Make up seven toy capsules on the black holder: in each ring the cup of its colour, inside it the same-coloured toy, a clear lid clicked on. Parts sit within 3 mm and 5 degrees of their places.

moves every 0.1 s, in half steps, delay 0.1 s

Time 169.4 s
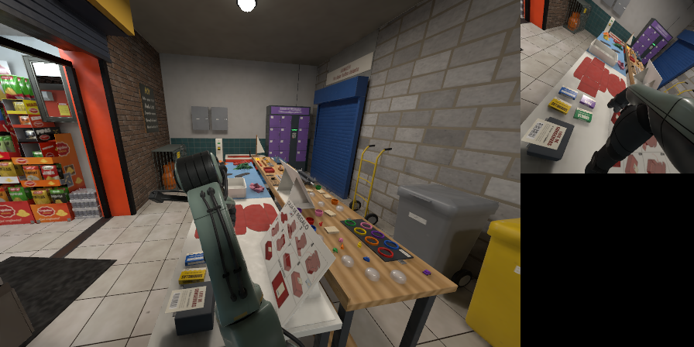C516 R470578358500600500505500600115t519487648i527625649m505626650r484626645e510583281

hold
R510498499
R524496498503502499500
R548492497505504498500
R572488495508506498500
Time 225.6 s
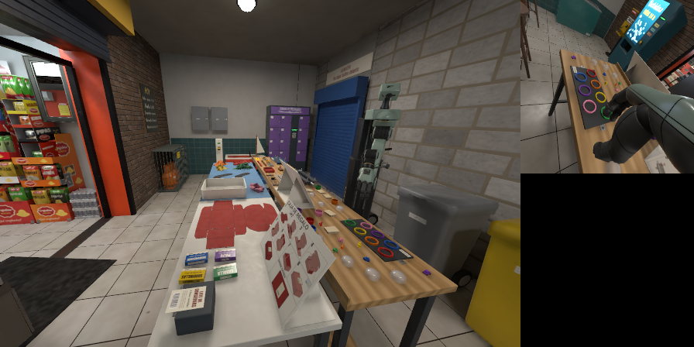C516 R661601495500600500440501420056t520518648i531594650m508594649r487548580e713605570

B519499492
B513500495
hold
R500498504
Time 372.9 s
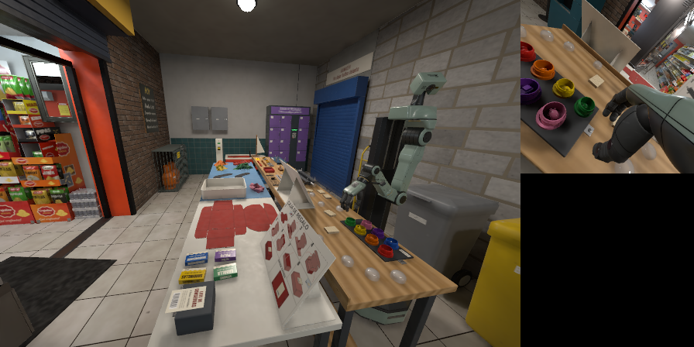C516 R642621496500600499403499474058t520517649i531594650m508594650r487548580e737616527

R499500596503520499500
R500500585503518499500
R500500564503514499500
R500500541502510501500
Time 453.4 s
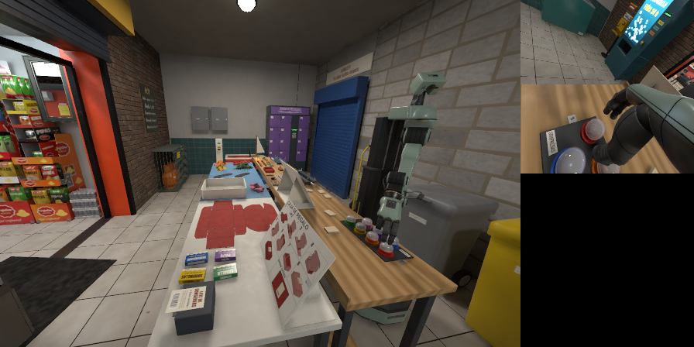C516 R647612420500600499436499423069t519512649i531601650m508600649r487549579e712605496

R526446568
R525454562
R518468545
R511480529
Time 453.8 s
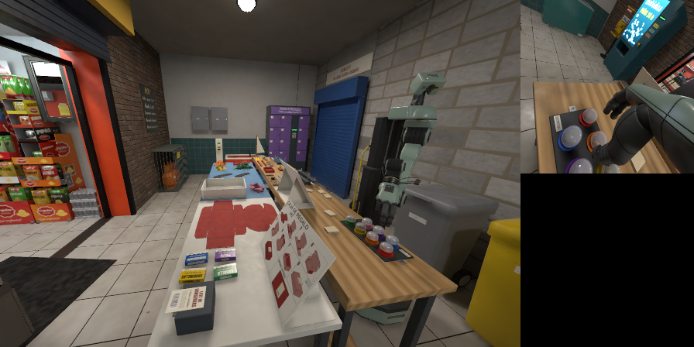C516 R652602433500600499436499423069t519512649i531601650m508600649r487549579e713607499

R506490515
hold
hold
hold
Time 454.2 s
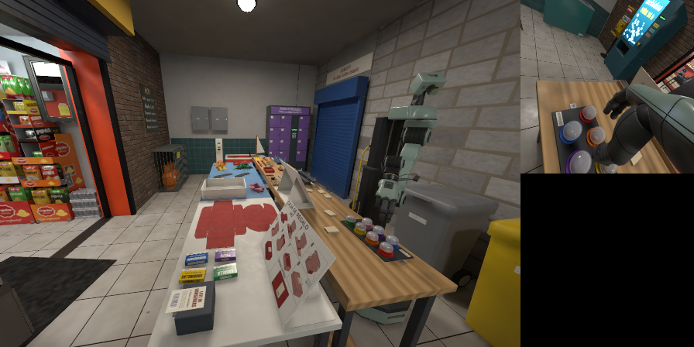C516 R653601435500600500436500423069t519512649i531601650m508600649r487549579e712606499

hold
hold
hold
hold
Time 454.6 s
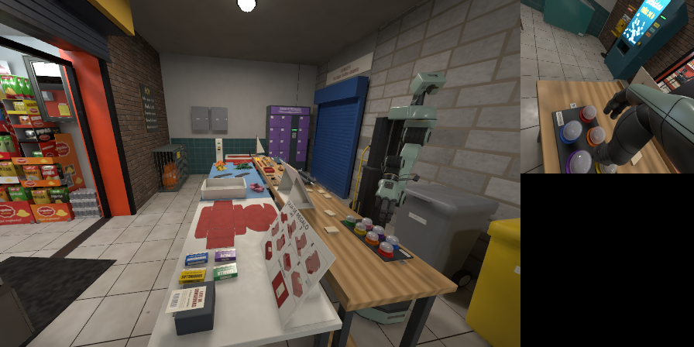C516 R653601435500600500436500423069t519512649i531601650m508600649r487549579e712606499

hold
hold
hold
hold
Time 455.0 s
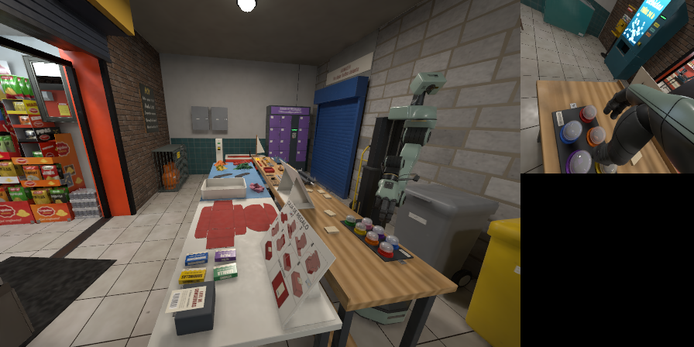C516 R653601435500600500436500423069t519512649i531601650m508600649r487549579e712606499

done
